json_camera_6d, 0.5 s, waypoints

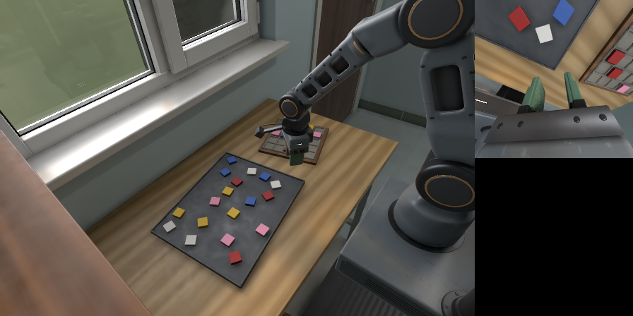R 172 -6 827, 10 74 67, -10 -66 74, 37. Base. Camera 689, -9 -74 -67
{"arm": {"position": [0.172, -0.006, 0.827], "rotation": [-0.990, 0.142, -0.004, -0.098, -0.661, 0.744], "gripper": 0.037}, "base": [0.000, 0.000, 0.000]}

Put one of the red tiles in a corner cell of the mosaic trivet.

{"arm": {"position": [0.098, 0.087, 0.833], "rotation": [-0.906, 0.343, -0.248, -0.412, -0.583, 0.701], "gripper": 0.037}, "base": [0.000, 0.000, 0.000]}
